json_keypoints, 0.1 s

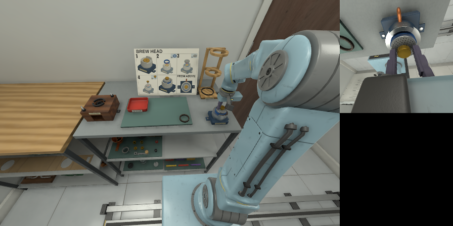R 439 -101 98, 0 1 -100, 3 -100 -1, 32. Base. Camera 20 181 516, 68 -3 -73, -4 -100 0
{"arm": {"points": [439.4, -101.5, 218.0, 438.4, -74.8, 98.1, 440.0, -126.9, 97.9]}, "base": [0.0, 0.0, 0.000]}

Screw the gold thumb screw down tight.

{"arm": {"points": [432.4, -103.4, 218.0, 421.2, -79.4, 98.1, 444.9, -125.8, 97.9]}, "base": [0.0, -0.1, 0.000]}
